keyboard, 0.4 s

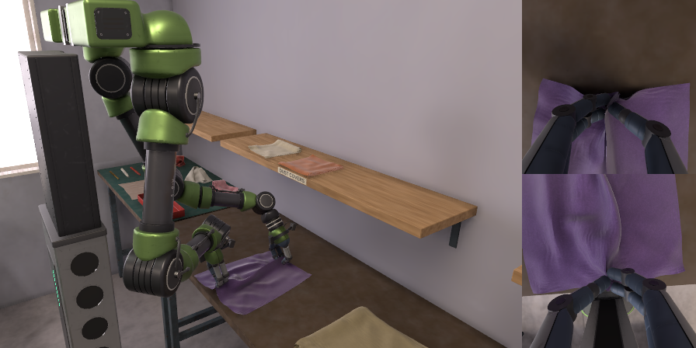R -136 777 1156, 18 98 7, 58 -5 -81, 0, tips 0 -7 143, 12 6 145, -12 9 145. L 82 804 1330, 14 98 16, 59 5 -81, 0, tips 0 7 143, 12 -7 146, -12 -11 144. Base. Camera 1607, 0 33 94, 100 0 0

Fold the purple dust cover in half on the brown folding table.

L> d1 r21 s5 thumb 0 6 4 index 0 -4 2 middle 0 -4 2
